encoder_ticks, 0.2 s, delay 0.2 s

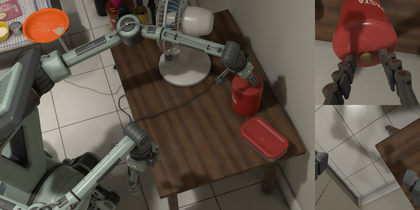R joints 99 3 -81 73 -83 102 -108, 546 94 193, 0 0 -100, 0 100 0, 116. L joints 111 49 -118 50 84 -81 71, 677 602 169, 14 41 -90, -95 31 0, 41. Torso joints 46. Camera 1046 -505 1652, -33 48 -81, 88 47 -8
3180,2083,1125,2882,1098,3204,814,116,3313,2608,700,2617,3008,1126,2861,41,46

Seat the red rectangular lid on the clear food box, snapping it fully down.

3180,2082,1125,2880,1099,3205,814,116,3361,2579,726,2562,3017,1049,2810,82,46
